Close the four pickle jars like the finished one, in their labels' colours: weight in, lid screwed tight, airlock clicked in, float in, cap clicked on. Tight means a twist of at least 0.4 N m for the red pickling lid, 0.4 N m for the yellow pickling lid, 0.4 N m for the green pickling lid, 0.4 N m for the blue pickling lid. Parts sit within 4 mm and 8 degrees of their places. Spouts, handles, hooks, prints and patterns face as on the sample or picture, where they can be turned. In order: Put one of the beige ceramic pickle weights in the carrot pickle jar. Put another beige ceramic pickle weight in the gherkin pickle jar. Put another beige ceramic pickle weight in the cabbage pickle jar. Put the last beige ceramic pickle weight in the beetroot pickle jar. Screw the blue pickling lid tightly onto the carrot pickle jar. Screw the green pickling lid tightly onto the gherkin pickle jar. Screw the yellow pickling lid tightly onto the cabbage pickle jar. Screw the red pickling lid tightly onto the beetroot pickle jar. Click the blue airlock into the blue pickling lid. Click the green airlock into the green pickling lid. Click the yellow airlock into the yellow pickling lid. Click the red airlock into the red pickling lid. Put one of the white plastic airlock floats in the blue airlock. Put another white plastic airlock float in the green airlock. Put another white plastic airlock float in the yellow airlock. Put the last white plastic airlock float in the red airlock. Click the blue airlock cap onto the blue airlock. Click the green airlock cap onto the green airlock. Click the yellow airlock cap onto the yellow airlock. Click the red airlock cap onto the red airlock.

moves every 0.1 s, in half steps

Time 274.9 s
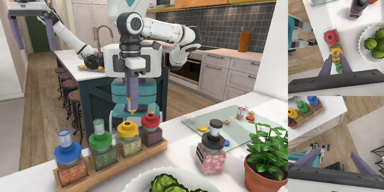C522 R392526442500600500400500506128e378494507 L494568391500600501540500409031e551515437

L467542484
L488536495
L499528498
L502522499
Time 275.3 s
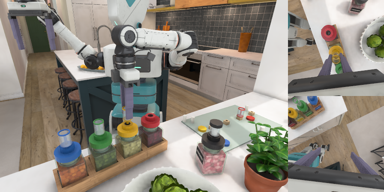C522 R392526442500600500400500506128e378494507 L490577388500600500540500409031e548519435

L500512500
hold
hold
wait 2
L500506500
